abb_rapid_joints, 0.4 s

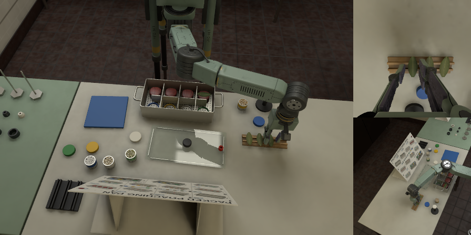R joints -6 108 -95 67 -72 93 72, 703 400 37, 0 0 -100, 1 -100 0, 33. Torso joints 610. Base. Camera 1271 94 933, -57 -6 -82, -10 99 0
MoveAbsJ [-5.6,107.8,-94.7,67.3,-71.6,92.8,72.1], vmax, fine, tool0;
g_MoveTo 32.8;
Set_torso [609.6];
Set_base [0.0,0.0,0.0];

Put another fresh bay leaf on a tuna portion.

MoveAbsJ [-5.4,107.4,-95.0,67.8,-71.9,92.3,72.3], vmax, fine, tool0;
g_MoveTo 20.7;
Set_base [0.1,-0.1,0.0];
